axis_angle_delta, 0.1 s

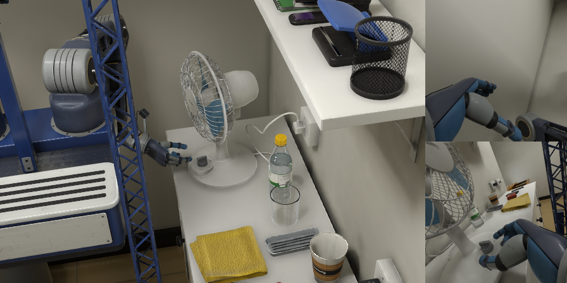R 219 -412 76, 13 -95 -30, -99 -11 -7, 27, tips 12 12 104, 12 67 105, 5 37 62, -9 33 56. L 544 65 451, -19 -97 -15, -89 24 -40, 81, tips 13 10 103, 18 -89 104, 3 -89 105, -11 -90 102. Camera -1268 -313 1255, 79 -10 -61, -16 -99 -6

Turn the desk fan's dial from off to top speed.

right position: -1.9 0.5 -0.8; rotation: 0.11 0.92 0.37 6.9; gripper: 2.8; thumb: 0.0 0.0 0.0; index: 0.0 0.0 0.0; middle: 0.0 0.0 0.0; ring: 0.0 0.0 0.0
left position: 0.0 0.0 0.0
